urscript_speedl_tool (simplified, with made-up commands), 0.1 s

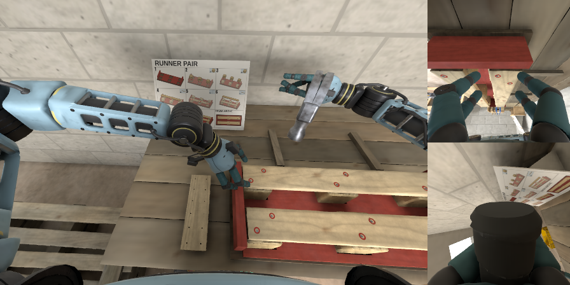R 244 257 468, -85 0 52, -17 94 -29, 0, tips 19 24 126, 19 34 141, -19 8 139, -19 -11 140. L 72 392 213, 57 82 -3, 5 0 100, 59, tips 19 38 131, 19 -37 131, -19 -38 131, -19 38 131. Base. Head 0 50. Camera 517, 0 77 63, 100 0 0

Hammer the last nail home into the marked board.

right: speedl(in_tool([0.000, 0.000, 0.000, 0.00, 0.00, 0.00]), a=5)
right: rq_move(255)
right: set_thumb([0.000, 0.000, 0.000])
right: set_index([0.000, 0.000, 0.000])
right: set_middle([0.000, 0.000, 0.000])
right: set_ring([0.000, 0.000, 0.000])
left: speedl(in_tool([0.000, 0.000, 0.000, 0.00, 0.00, 0.00]), a=5)
left: rq_move(119)
left: set_thumb([0.000, 0.000, 0.000])
left: set_index([0.000, 0.000, 0.000])
left: set_middle([0.000, 0.000, 0.000])
left: set_ring([0.000, 0.000, 0.000])
set_base([0.001, 0.038, 0.00])
set_head([0.00, 0.00])
